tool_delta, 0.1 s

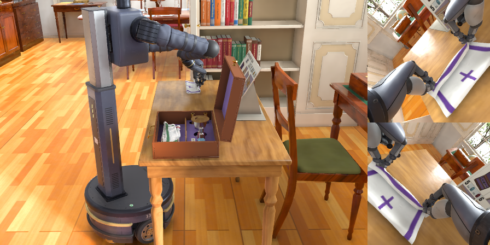R 85 692 2249, 1 100 1, 96 -1 28, 0, tips 15 38 125, 24 49 125, 7 49 126, -10 43 56, -22 42 51. L 75 691 2424, 0 100 0, -95 0 31, 0, tips 16 -38 126, 23 -45 124, 8 -50 127, -10 -43 56, -22 -42 51. Base. Camera 742, -1 39 92, 100 2 0

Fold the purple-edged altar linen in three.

R499499503500500500501t501515495i498495498m498493496r500500500l501499501 L500500503500500500500t500484495i499502499m498509495r500500500l501501500 B500500500
